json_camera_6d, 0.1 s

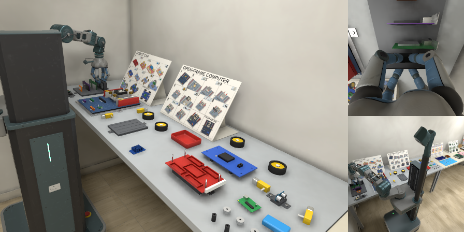R -512 -249 1800, -5 92 39, 14 -38 91, 28, tips 0 -24 157, 24 0 158, 0 23 158, -23 0 158. Base. Camera 558, 5 -92 -39
{"arm": {"position": [-0.512, -0.249, 1.800], "rotation": [-0.989, -0.101, 0.112, 0.142, -0.381, 0.914], "gripper": 0.028, "thumb": [0.000, -0.024, 0.157], "index": [0.024, 0.000, 0.158], "middle": [0.000, 0.023, 0.158], "ring": [-0.023, 0.000, 0.158]}, "base": [0.000, 0.000, 0.000]}

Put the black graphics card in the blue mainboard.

{"arm": {"position": [-0.512, -0.249, 1.800], "rotation": [-0.989, -0.100, 0.112, 0.142, -0.381, 0.914], "gripper": 0.009, "thumb": [0.000, 0.004, 0.140], "index": [-0.020, 0.000, 0.126], "middle": [0.000, -0.018, 0.127], "ring": [0.019, 0.000, 0.127]}, "base": [0.000, 0.000, 0.000]}
